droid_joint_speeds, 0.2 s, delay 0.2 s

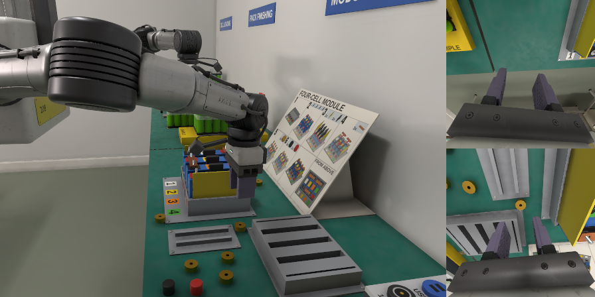R joints 101 46 -115 95 97 -72 -140, 554 -275 860, 0 0 -100, -13 99 0, 40. L joints 106 47 -98 116 102 -89 56, 460 200 989, 0 0 -100, -20 -98 0, 46. Torso joints 229. Base. Camera 413 -902 1164, 15 94 -32, 99 -15 2

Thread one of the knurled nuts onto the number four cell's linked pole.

[-0.15, -0.04, -0.02, -0.07, -0.08, 0.12, 0.00, 0.58, 0.00, 0.00, 0.00, 0.00, 0.00, 0.00, 0.00, 0.51, 0.001, 0.000, 0.000, 0.00]
